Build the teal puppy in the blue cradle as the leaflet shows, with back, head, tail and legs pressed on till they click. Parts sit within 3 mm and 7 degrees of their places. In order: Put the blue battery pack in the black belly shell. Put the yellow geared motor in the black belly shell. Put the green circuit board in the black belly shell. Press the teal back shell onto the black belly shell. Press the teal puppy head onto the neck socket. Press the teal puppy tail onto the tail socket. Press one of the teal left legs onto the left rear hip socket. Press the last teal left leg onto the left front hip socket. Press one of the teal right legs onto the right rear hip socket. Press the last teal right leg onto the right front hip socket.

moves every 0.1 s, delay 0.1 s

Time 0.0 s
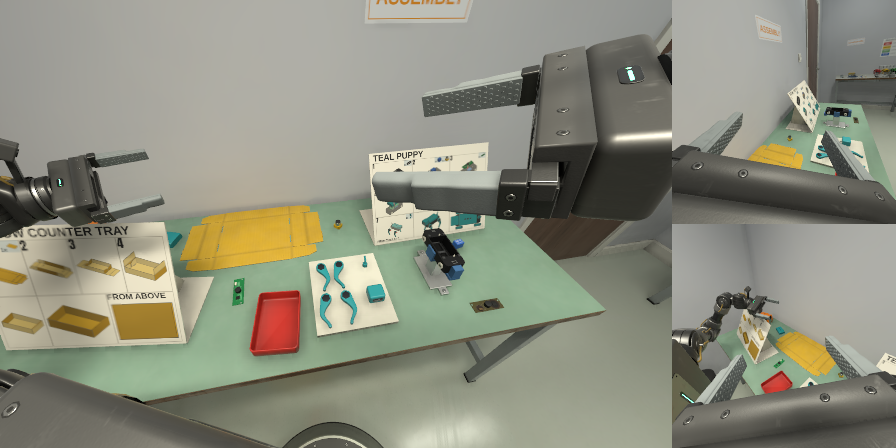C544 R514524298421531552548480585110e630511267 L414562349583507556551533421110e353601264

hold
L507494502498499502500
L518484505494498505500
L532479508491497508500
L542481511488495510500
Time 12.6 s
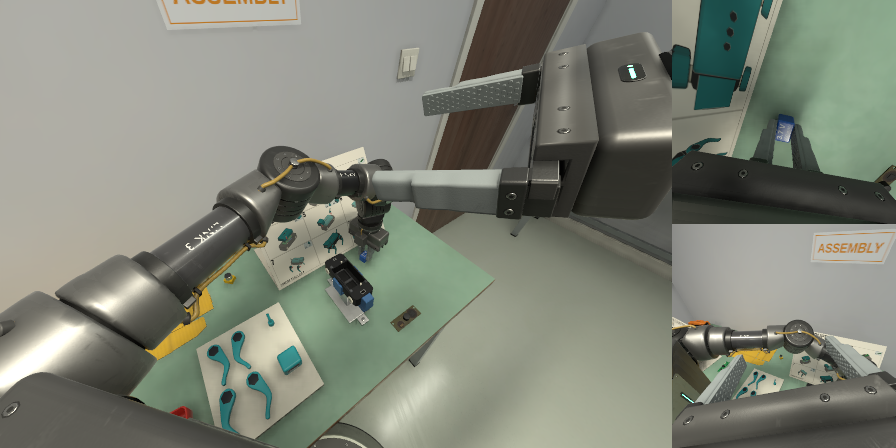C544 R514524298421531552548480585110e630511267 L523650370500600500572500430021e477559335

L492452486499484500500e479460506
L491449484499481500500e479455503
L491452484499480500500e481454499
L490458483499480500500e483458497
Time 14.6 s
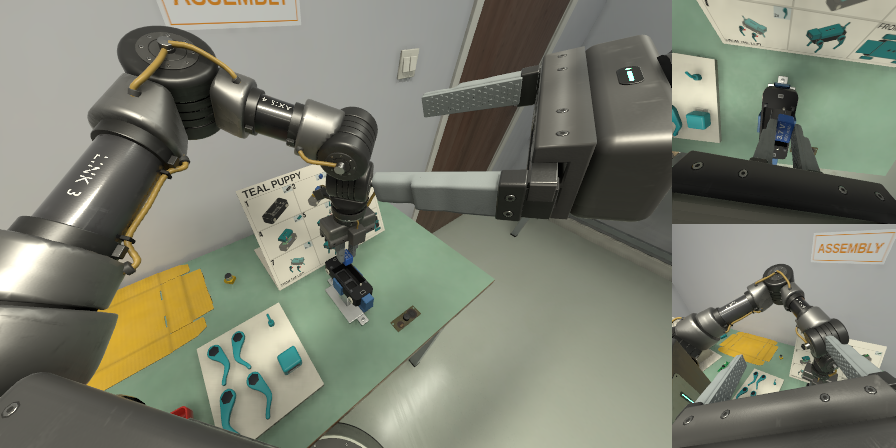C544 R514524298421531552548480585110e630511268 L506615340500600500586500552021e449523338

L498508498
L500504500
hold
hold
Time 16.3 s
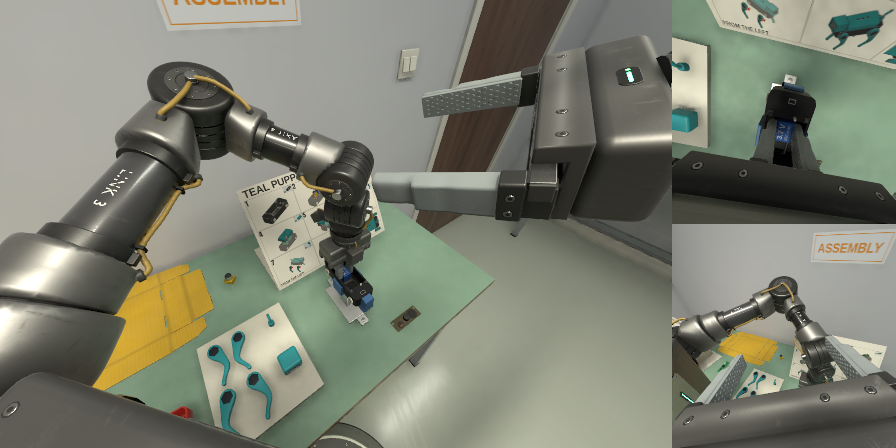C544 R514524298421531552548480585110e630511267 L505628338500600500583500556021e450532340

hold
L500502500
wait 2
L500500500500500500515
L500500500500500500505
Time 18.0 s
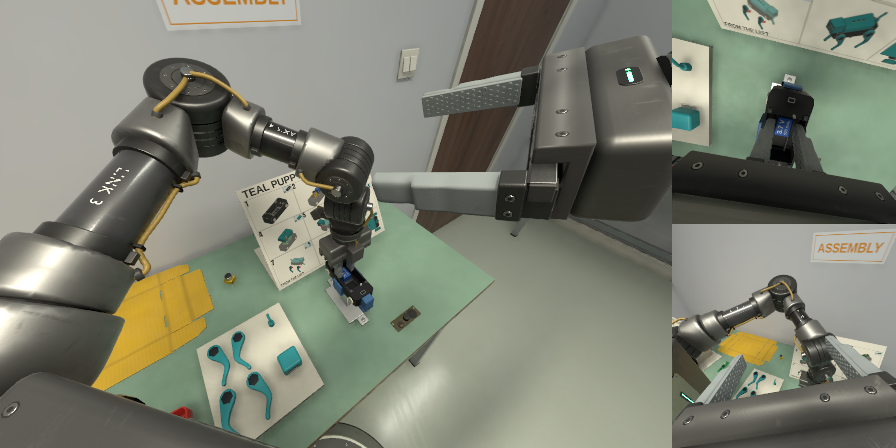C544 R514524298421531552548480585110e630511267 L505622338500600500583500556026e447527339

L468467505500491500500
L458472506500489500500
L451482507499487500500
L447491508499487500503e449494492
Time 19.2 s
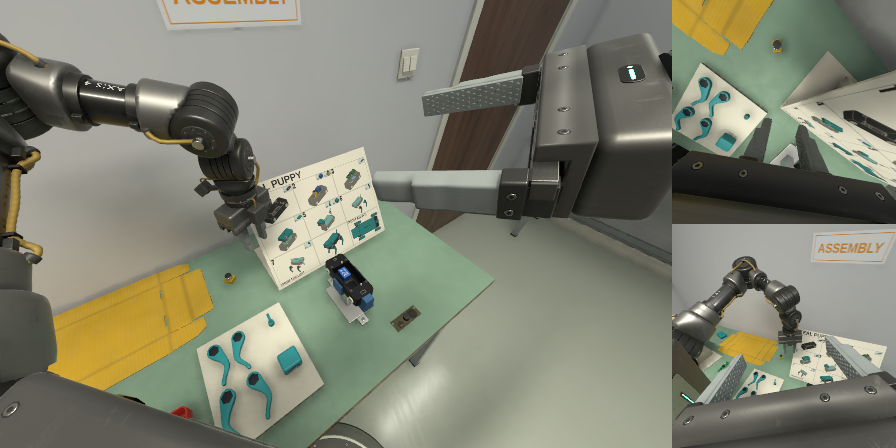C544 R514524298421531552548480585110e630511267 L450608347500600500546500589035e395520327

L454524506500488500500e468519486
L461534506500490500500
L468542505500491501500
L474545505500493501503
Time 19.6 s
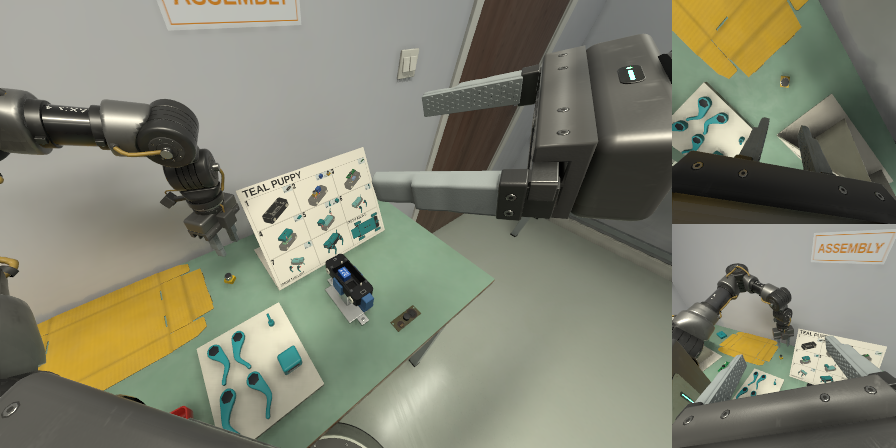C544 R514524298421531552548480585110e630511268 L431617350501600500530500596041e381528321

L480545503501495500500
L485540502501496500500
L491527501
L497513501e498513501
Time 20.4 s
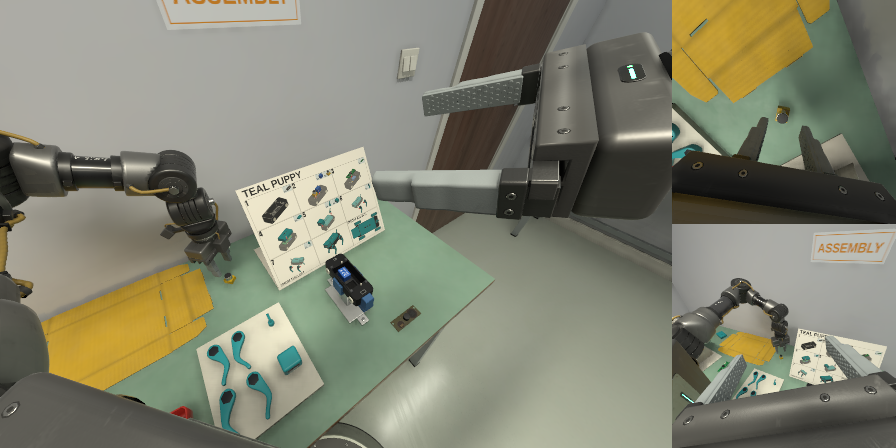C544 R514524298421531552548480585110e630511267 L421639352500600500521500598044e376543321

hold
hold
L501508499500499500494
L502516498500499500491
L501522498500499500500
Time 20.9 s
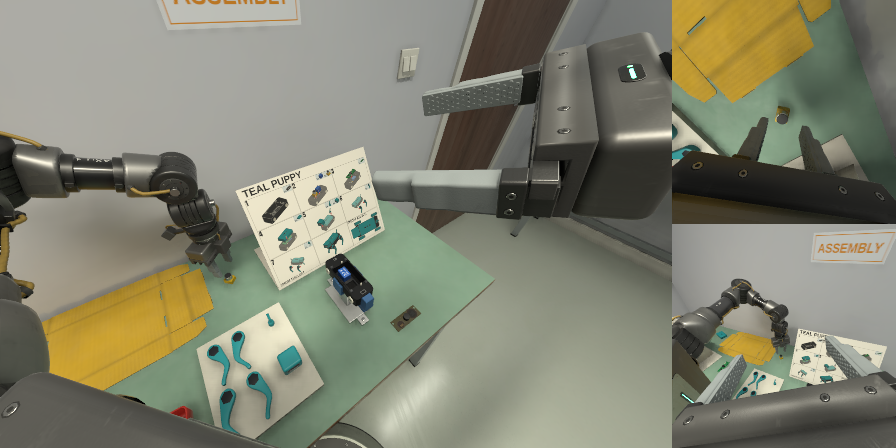C544 R514524298421531552548480585110e630511268 L421641352500600500520500598037e376543322

L501521499500499500500e500519503
L500518499
L500514499
L500508500
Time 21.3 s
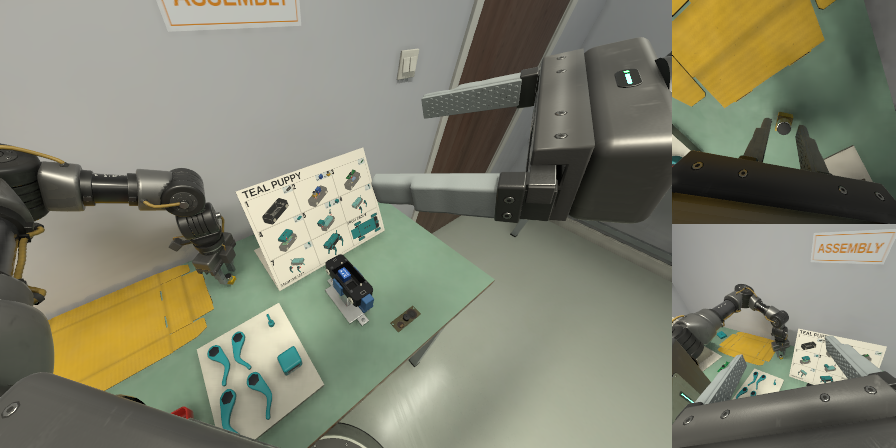C544 R514524298421531552548480585110e630511267 L421650351500600500519500598035e376550323

hold
hold
L500500500500500500475
hold
hold
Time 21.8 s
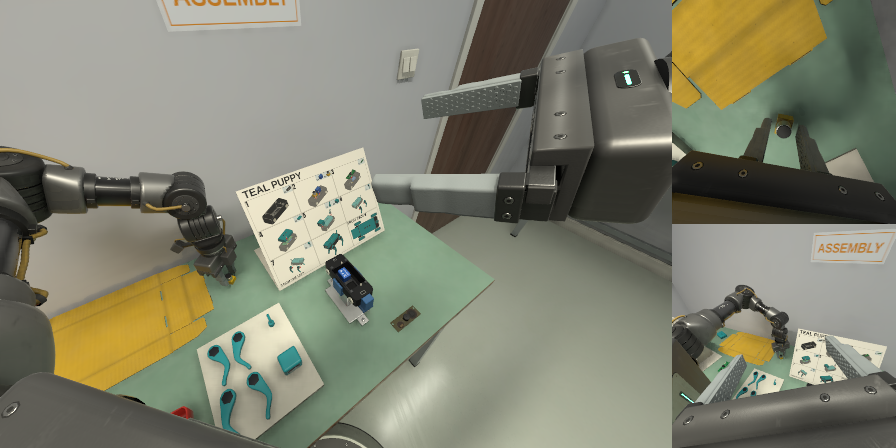C544 R514524298421531552548480585110e630511268 L421651351500600500519500598035e377551323

hold
hold
hold
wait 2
L500486500
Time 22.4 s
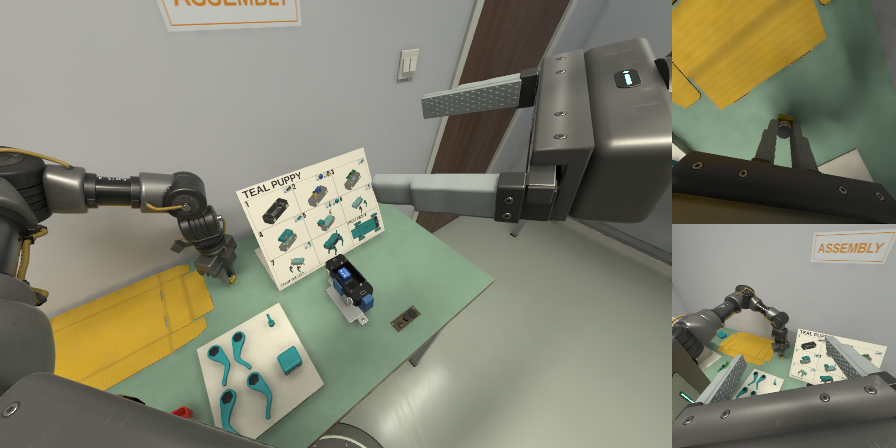C544 R514524298421531552548480585110e630511268 L421651351500600500519500598018e377551323

L500471500
L500455500
L501447499
L505443499e499465492
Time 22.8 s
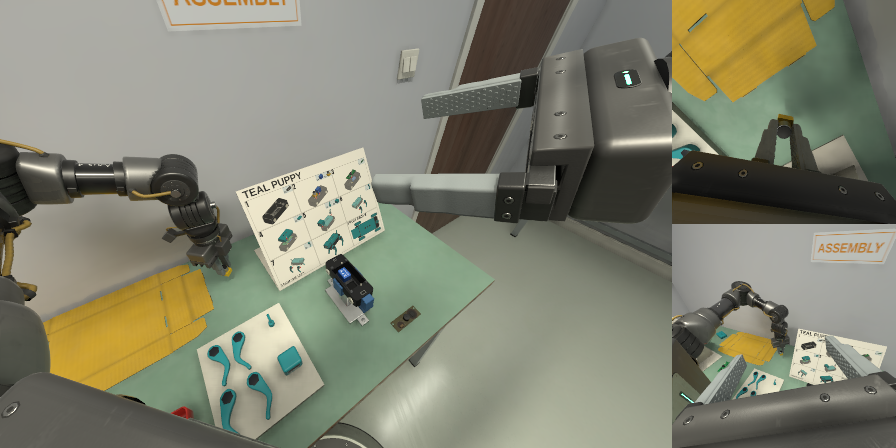C544 R514524298421531552548480585110e630511268 L421638351500600500519499598018e375547321

L510445497499502500500e507460495
L524454494499506501500e516463503
L539465491500510501500e527464510
L550481490500513500500e537471517
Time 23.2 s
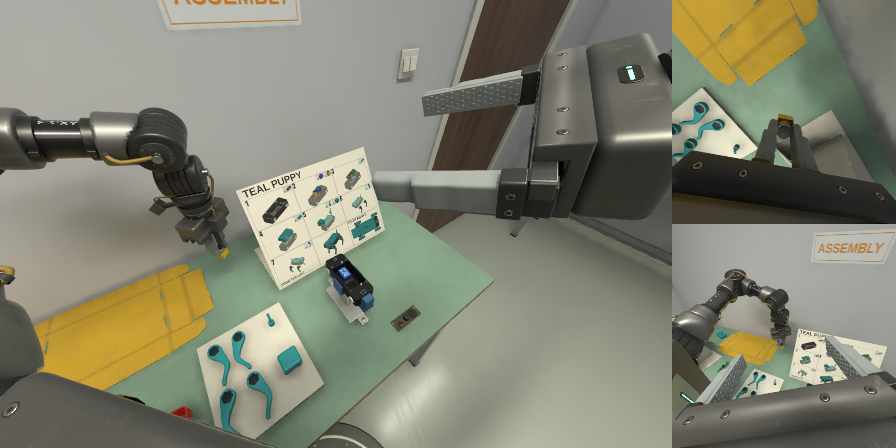C544 R514524298421531552548480585110e630511268 L430616349500600501526500596018e380529321

L555492489499514500500e542479521
L558498487499515500500
L557500487500515499500
L557500487500514499500
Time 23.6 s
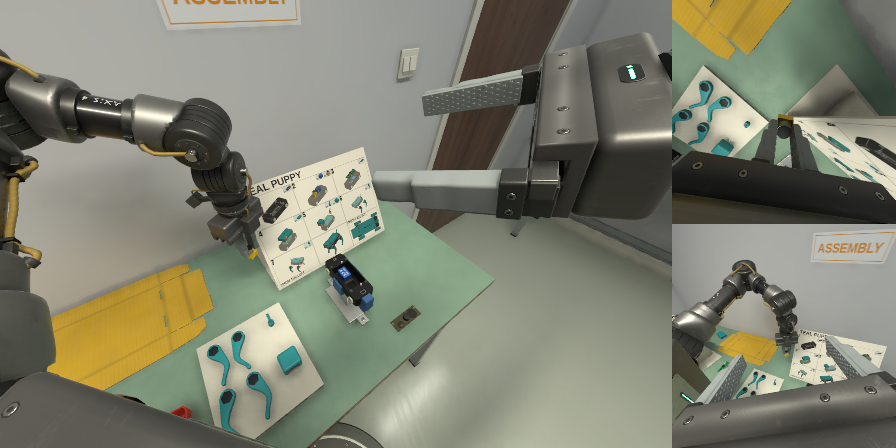C544 R514524298421531552548480585110e629511267 L453614344499600500546500589018e398522329

L556500487500514499500e551492517
L556500488500514500500
L557499488500515500500
L557500487500515500500
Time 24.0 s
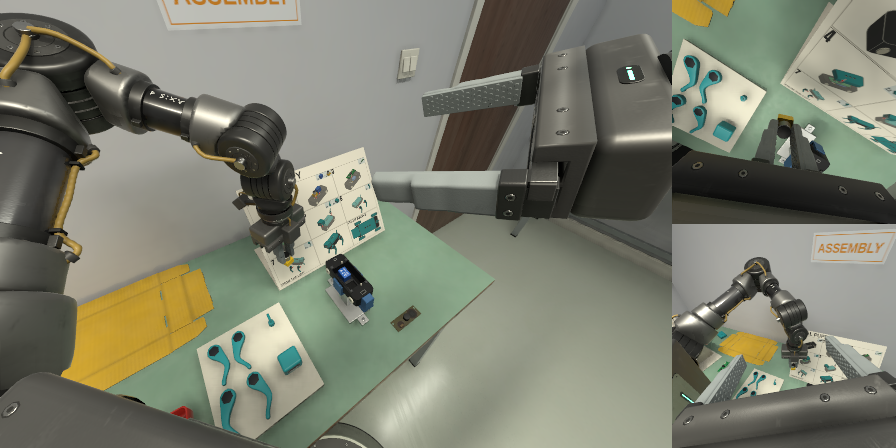C544 R514524298421531552548480585110e630511267 L473614339499600500560500580018e415520334

L557500487500515499500
L556500488500514499500e555498502
L555501488500514500500e555499499
L549506489500513500500e550502497
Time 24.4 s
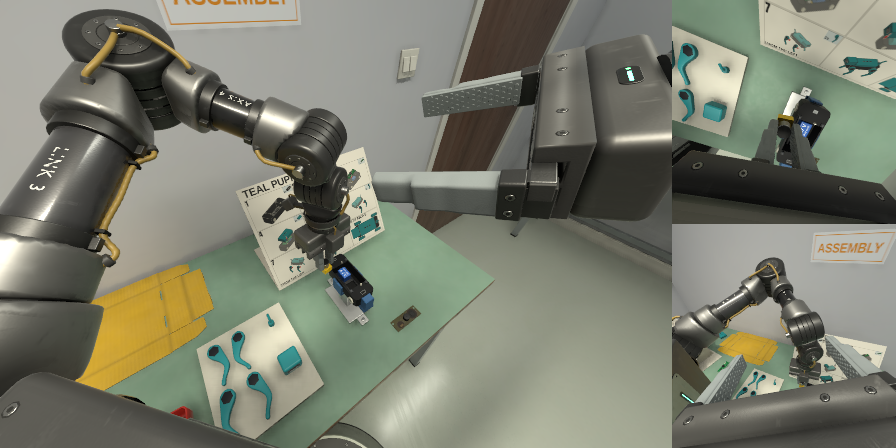C544 R514524298421531552548480585110e630511267 L499614333499600500577500563018e444519336

L540511490500510500500
L523510495500506499500
L509507498500502499500
L500504500
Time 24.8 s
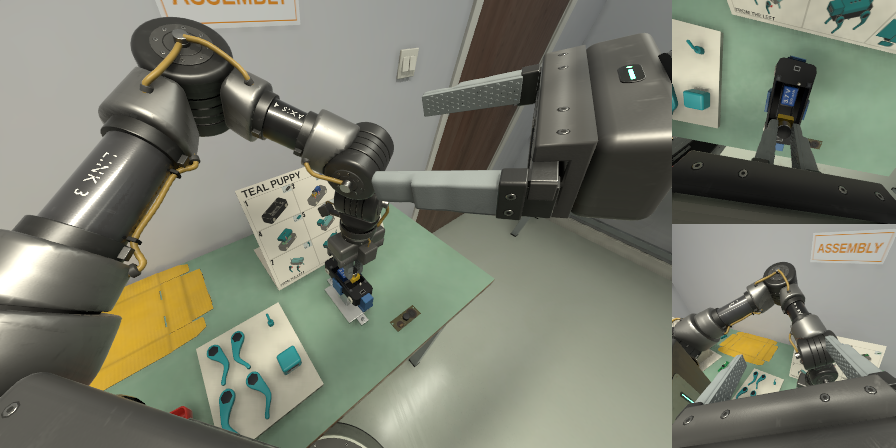C544 R514524298421531552548480585110e629511267 L510617330499600500583500555018e454521336

hold
hold
L500500500
hold
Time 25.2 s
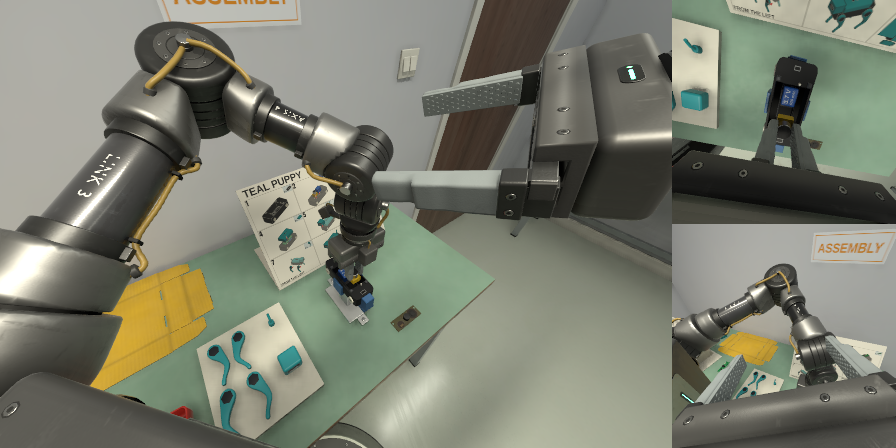C544 R514524298421531552548480585110e629511267 L510618330500600500583500556018e455522336

hold
hold
hold
L500508500
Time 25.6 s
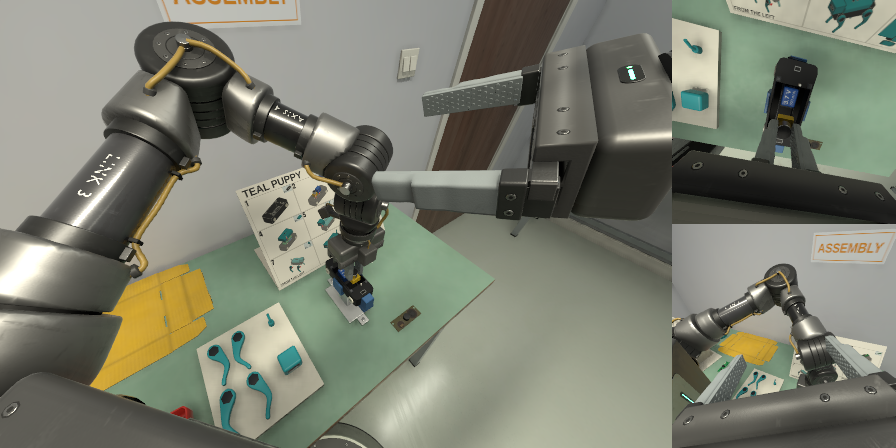C544 R514524298421531552548480585110e630511267 L510618330500600500583500556018e455522336

L500515500
L500518500
L500515500
L500512500
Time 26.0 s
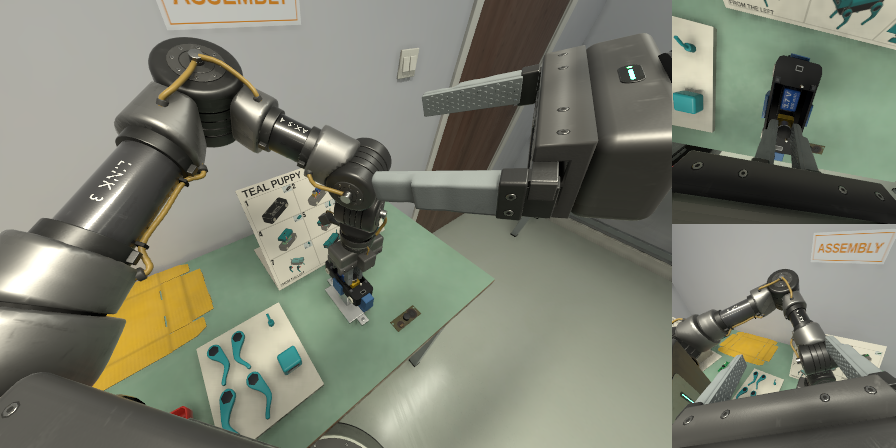C544 R514524298421531552548480585110e630511267 L510624330500600500583500556018e456526337

L500509499
L500508499
L500507500
hold
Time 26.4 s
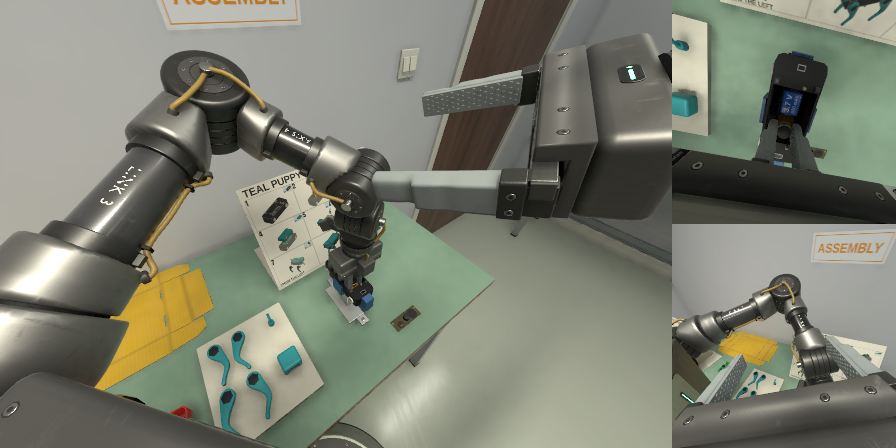C544 R514524298421531552548480585110e630511267 L510628330500600500583500556018e457529338

hold
L500501500
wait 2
L500500500500500500515
L500500500500500500507
hold
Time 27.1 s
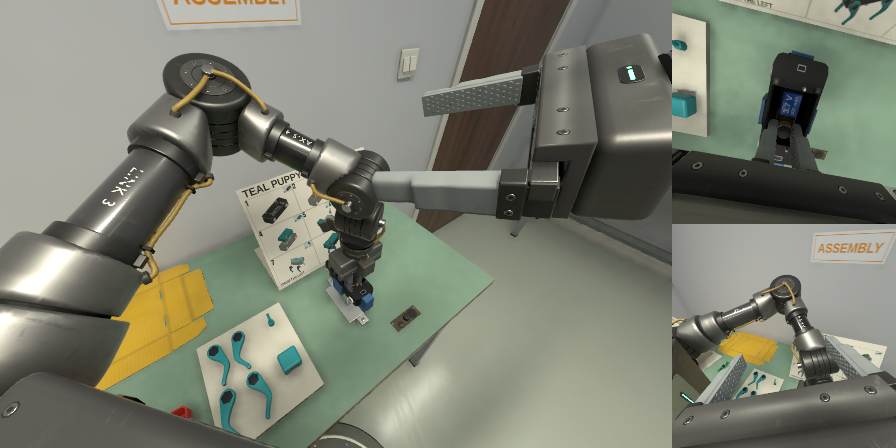C544 R514524298421531552548480585110e630511267 L510628330500600500583500556026e457530338

hold
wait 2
L500486500
L497472500500501500500
L483467499501502500500e480472494
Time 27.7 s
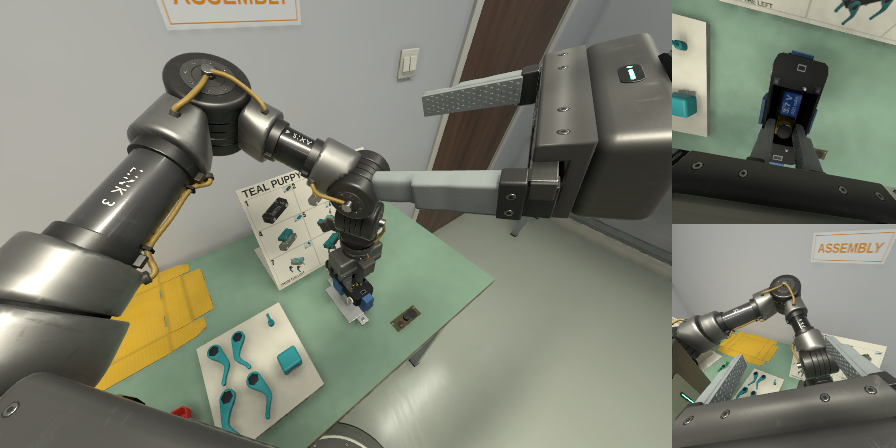C544 R514524298421531552548480585110e630511267 L510627330500600500583500556025e457529338

L466471497501504500500e466473495
L452477497502505500500
L445483496502506500500
L442490494502506501500
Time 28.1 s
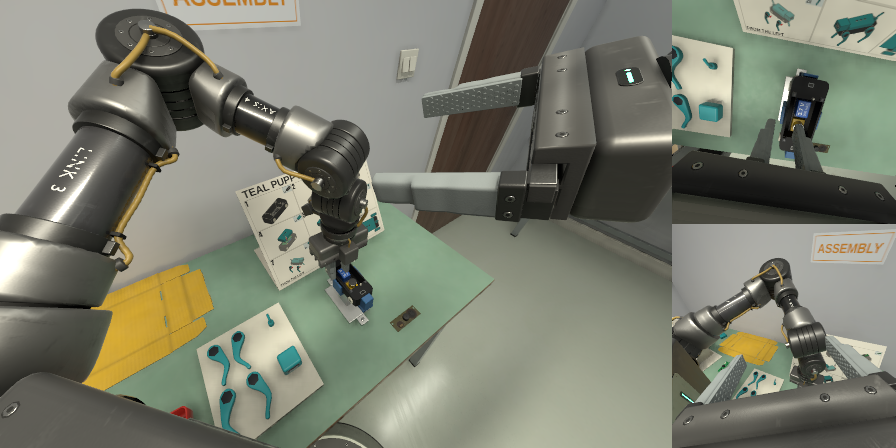C544 R514524298421531552548480585110e630511268 L496614330500600503586499551025e438517336

L444495493502506501500
L452498493502505501500e455496492
L463499494501504500500e465496491
L478500496e480498494
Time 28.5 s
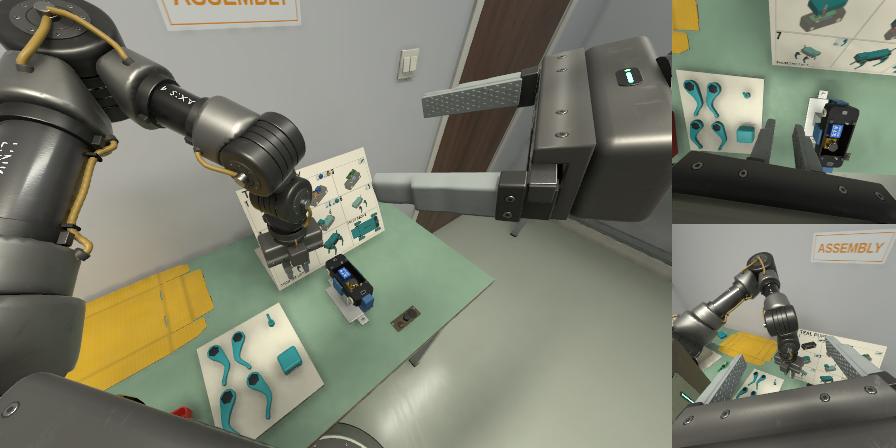C544 R514524298421531552548480585110e630511267 L475612327500600506590497544025e420515333

L492500499500501501500e493500499
hold
hold
L501500500500500500500
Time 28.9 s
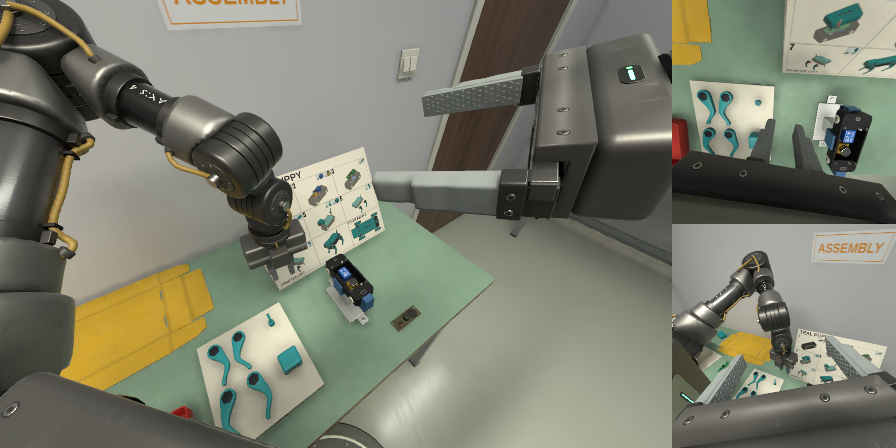C544 R514524298421531552548480585110e630511267 L471612327500600506591498542025e418515333

B499500502
B496500509
B491500518
B485500526
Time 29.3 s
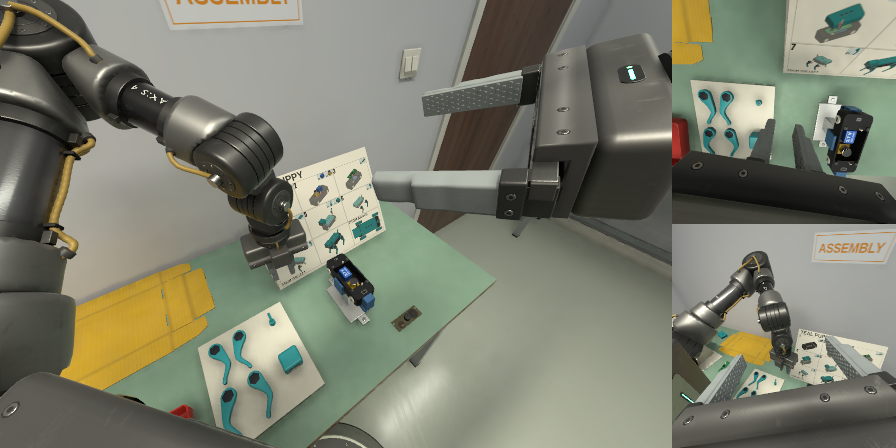C544 R514524298421531552548480585110e628511268 L471612326500600506591498542025e416515331

L498499498 B481500532
L498499498 B477499539
R499499498 B474499547
L499500500 B470499554
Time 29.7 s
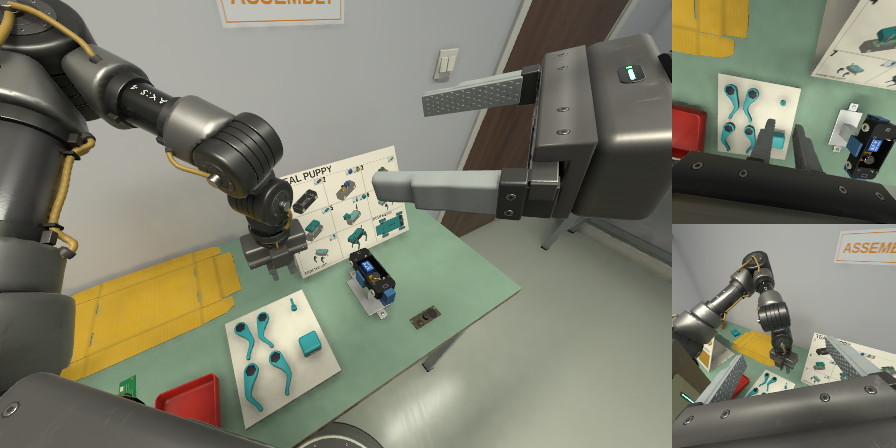C544 R514524298421531552548480585110e628511269 L471612327500600506591498542025e415515329

L499500499 B467499558
B464499565
R499500498 B462499570
L500499499 B461498576
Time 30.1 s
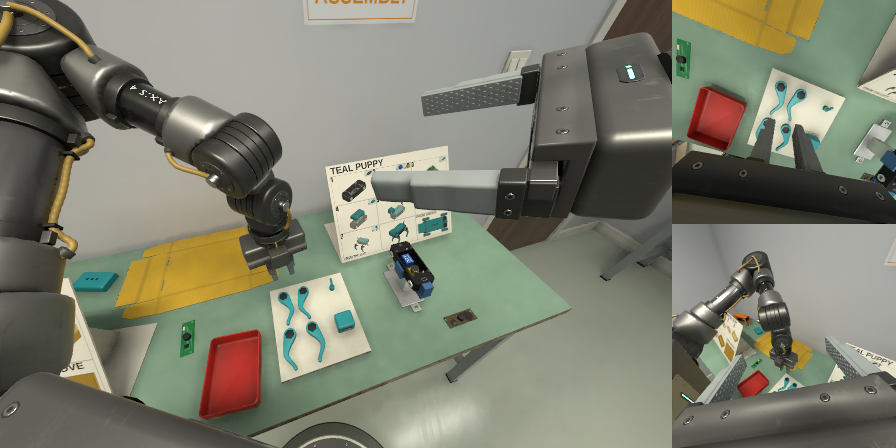C544 R513524298421531552548480585110e630511267 L471612326500600506591498542025e417515332

B461498578
B460498579
B460498578
B461498579
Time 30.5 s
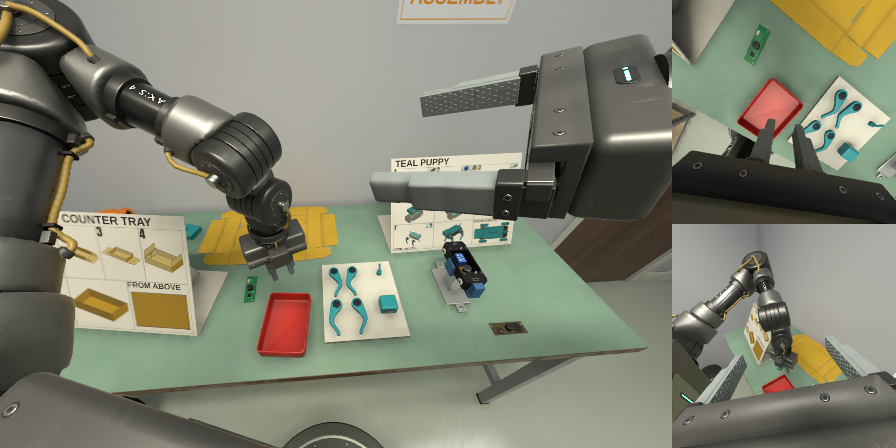C544 R513524298421531552548480585110e630511267 L471612326500600506591498542025e418515332

B463498576
B465498572
B468498567
B470499561
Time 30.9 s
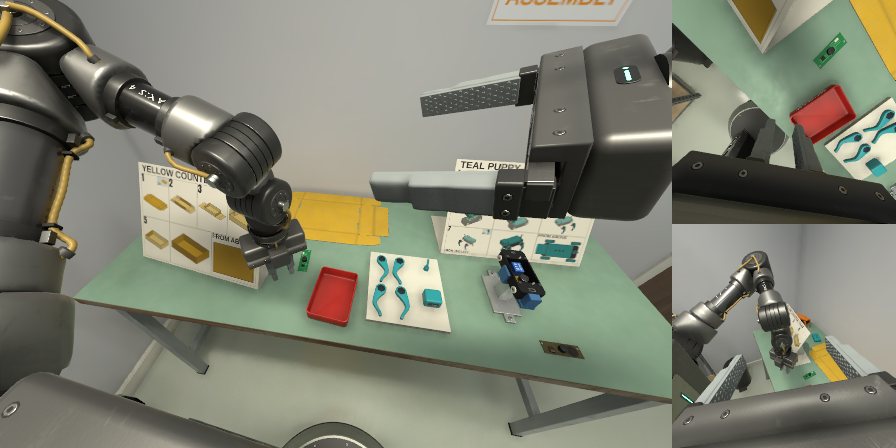C544 R513524298421531552548480585110e630511268 L471612327500600506591497542025e418515333

B473499554
B478499546
R502500500 B482499539
B487500529
